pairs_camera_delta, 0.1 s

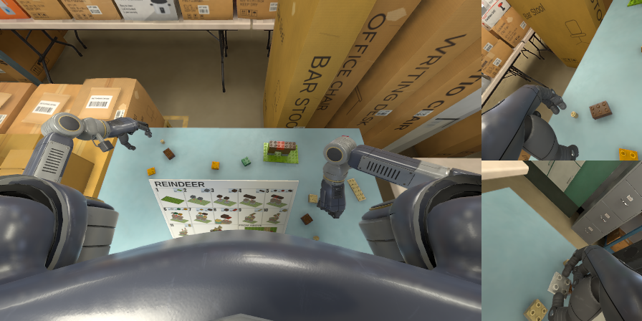R 309 157 631, 1 40 91, 12 91 -40, 16, tips 17 25 107, 18 67 108, 6 45 63, -10 42 56, -22 42 51. L -399 -79 687, 0 41 91, -57 75 -34, 60, tips 15 -9 124, 24 -84 126, 6 -84 125, -10 -40 66, -22 -39 59. Base. Head 0 66. Camera 1509, 0 -41 -91

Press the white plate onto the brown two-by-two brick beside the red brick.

R: position x=-30 y=-45 z=+6 rotation rx=-0.1 ry=+0.8 rz=+1.8 grip=-15 thumb thumb_x=+0 thumb_y=+5 thumb_z=-2 index index_x=+1 index_y=-6 index_z=-2 middle middle_x=+0 middle_y=+0 middle_z=+0 ring ring_x=+0 ring_y=+2 ring_z=-1 little little_x=+1 little_y=-1 little_z=+0 | L: position x=+0 y=+0 z=+0 thumb thumb_x=+0 thumb_y=+0 thumb_z=+0 index index_x=+0 index_y=+1 index_z=+0 middle middle_x=+0 middle_y=+0 middle_z=+0 ring ring_x=+0 ring_y=+0 ring_z=-1 little little_x=+0 little_y=+0 little_z=+0 | base forward=+0 left=+0 turn_left=+0.0
